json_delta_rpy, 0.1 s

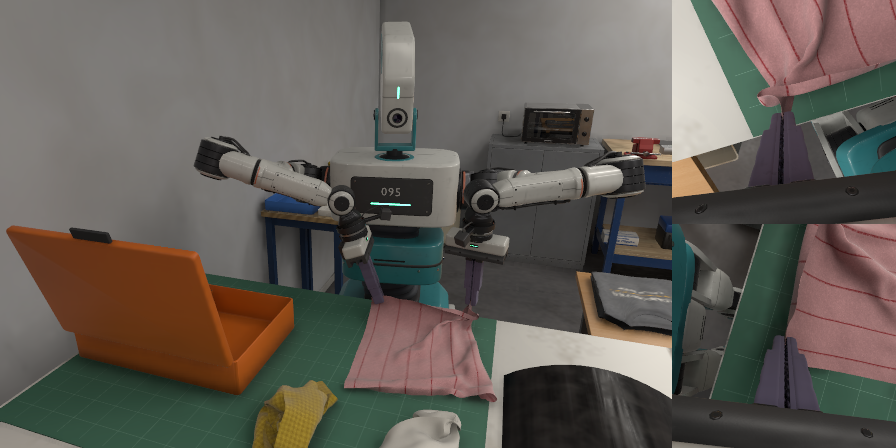R 266 -14 53, -1 34 -94, 100 0 -1, 2. L 264 205 68, -10 1 -100, -31 -95 2, 2. Base. Camera 1317 96 629, -92 -19 -34, -19 98 -1

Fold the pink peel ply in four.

{"right": {"grip": 0.00}, "left": {"position": {"x": 1.0, "y": 2.4, "z": -0.2}, "rotation": {"roll": -0.9, "pitch": -0.3, "yaw": -3.3}, "grip": 0.00}}
